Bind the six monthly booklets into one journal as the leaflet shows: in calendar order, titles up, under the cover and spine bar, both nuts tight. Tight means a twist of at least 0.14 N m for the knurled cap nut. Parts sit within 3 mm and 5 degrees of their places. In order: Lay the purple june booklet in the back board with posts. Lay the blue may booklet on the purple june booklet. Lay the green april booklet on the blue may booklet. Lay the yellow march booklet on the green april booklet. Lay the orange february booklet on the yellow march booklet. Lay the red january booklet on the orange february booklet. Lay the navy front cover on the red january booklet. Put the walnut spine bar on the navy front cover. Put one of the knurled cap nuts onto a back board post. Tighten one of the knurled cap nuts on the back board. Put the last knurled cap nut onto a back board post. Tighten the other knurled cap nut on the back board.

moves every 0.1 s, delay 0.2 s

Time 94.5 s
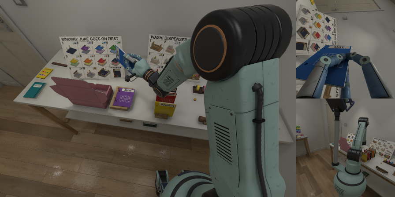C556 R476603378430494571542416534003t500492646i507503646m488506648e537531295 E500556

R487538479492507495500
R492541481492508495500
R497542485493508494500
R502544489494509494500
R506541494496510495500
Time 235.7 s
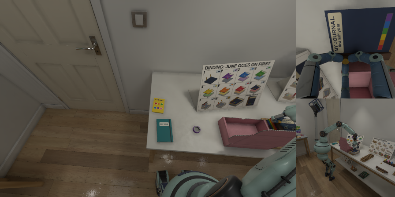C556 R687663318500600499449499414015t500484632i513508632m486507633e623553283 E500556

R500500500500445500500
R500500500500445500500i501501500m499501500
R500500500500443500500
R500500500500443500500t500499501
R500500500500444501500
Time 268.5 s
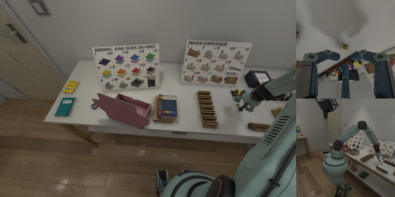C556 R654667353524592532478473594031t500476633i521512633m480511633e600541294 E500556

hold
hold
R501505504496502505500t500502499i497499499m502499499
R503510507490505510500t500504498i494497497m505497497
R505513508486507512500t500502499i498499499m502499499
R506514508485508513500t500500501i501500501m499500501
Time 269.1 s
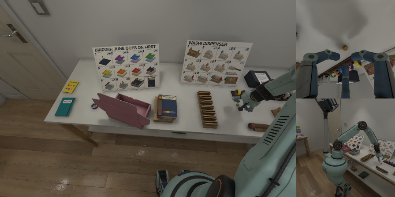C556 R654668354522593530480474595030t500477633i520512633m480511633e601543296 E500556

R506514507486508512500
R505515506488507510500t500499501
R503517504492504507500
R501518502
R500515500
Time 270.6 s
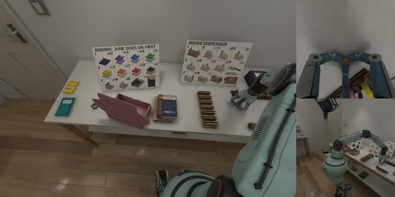C556 R657682357500600500492500600014t500484633i512507634m486508634e610567306 E500556

R500482500i496498497m506496497
R500477500m505497497
R500478500
R500484500
R500492500
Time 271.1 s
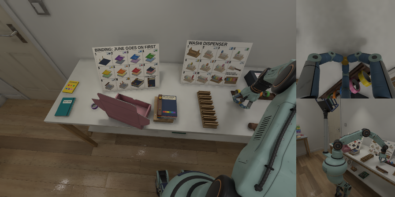C556 R657675357500600500491500600013t500485632i512506632m487507632e609563304 E500556

hold
hold
R487492498501494499500
R472484495503487498500
R458479493504479496500
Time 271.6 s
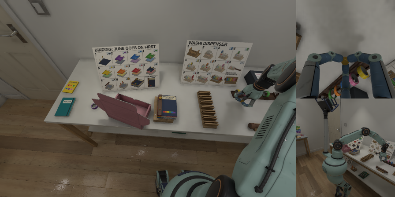C556 R656671357500600500491500600013t500485632i512506632m487508632e608560303 E500556

R450478492505472495500
R449480492505469494500
R449483491505467494500i495498497m506495496
R450486491504466493500t500504498i494497497
R450488492504464493500m507495495
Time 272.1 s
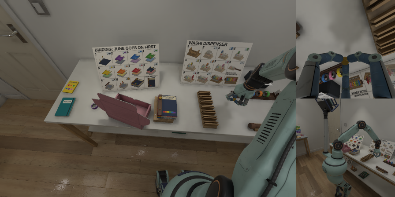C556 R634661354507599510450495586013t500485632i512506632m487508632e593539297 E500556

R451490492503463493500
R453492492501464493500t500505497
R451493492500463493500
R451494493500463493500
R451495493499462493500
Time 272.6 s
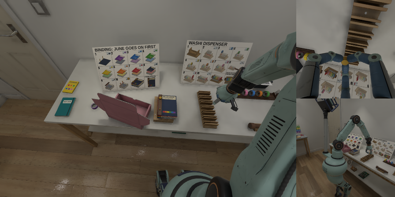C556 R607654350509597522406501535013t500485632i511506632m487507632e577525288 E500556

R452497493498462493500
R451498493497462494500
R451498493496462495500
R450499493495462495500
R450500494494463495500
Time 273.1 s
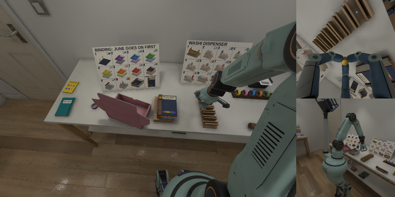C556 R583652346506597525405514472013t500485632i511506632m487507632e565519283 E500556

R450502494493463496500
R451503494492464497500
R449504494492465498500
R448505493491467498500
R447507493491468498500
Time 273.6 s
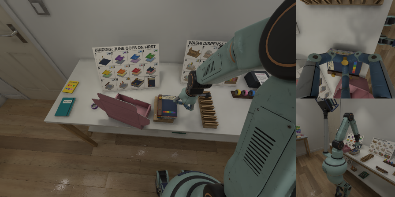C556 R553653342500599515456514411012t500485632i511506632m487507632e555519283 E500556

R448508494492471499500
R459507495494479500500
R475505496497488500500
R488503498t500504498i495498497m505495496
R496501500499499501500t500503499i497499498m504496497
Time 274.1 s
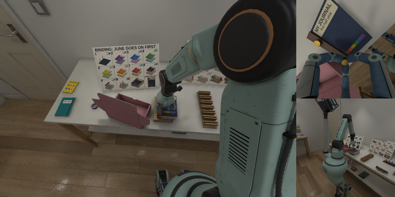C556 R526656338501600500510500400012t500485632i511506632m487507632e544524288 E500556

hold
Rt500503498
hold
hold
hold
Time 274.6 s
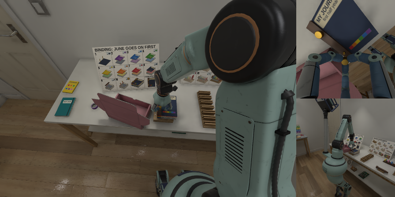C556 R523657337500600499515499401013t500484632i512506632m487507632e542525289 E500556

R500506502
R500512504
R500512503
R500509501
R500506500501500500500
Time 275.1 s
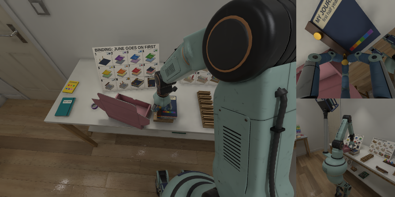C556 R523659338500600499514499401013t500484632i512506632m487507632e541526291 E500556

R500504500
R500503500
R500503500
R500502500
R500501500
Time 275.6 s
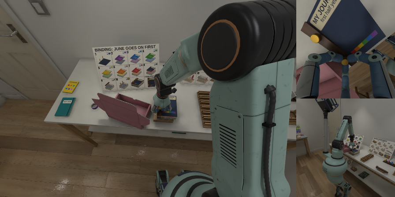C556 R523663339500600499514499401013t500484632i512506632m487507632e541528293 E500556

hold
R500501500
hold
Ri496497498m505497497
R500501500500501500500t500504498i495496497m507496496
R500501500500508500500t500505498i494496496m508495495
R500501500500517499500
R500501500500533499500
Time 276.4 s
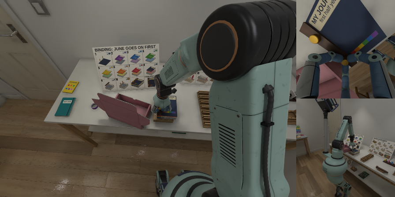C556 R523663339500600499514499401013t500485632i512506632m487507632e541528294 E500556

R499501500500547500500t500505497i493497496
R499501500500555500500
R500501500499556500500
R500501500499555500500
R500501501500556499500
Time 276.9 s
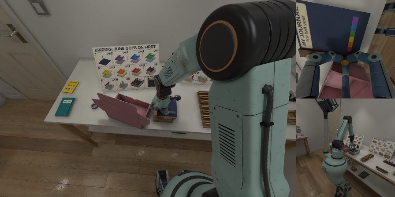C556 R523663338500600500448500415012t500485631i512505632m488507632e540528294 E500556

R500500501500556499500
R500500501500556500500
R500501501500556500500
R501501501500555500500
R501501501499555500500i493498496m506493495
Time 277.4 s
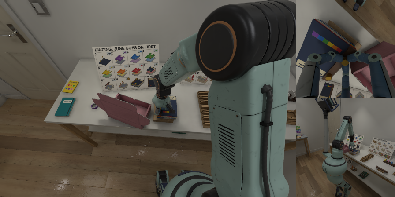C556 R522663339500600499400500504012t500485631i512505632m488507632e540528294 E500556

R501501500499555500500
R501501500500554499500
R501501500500555499500
R501501500500555500500
R501501500500556500500
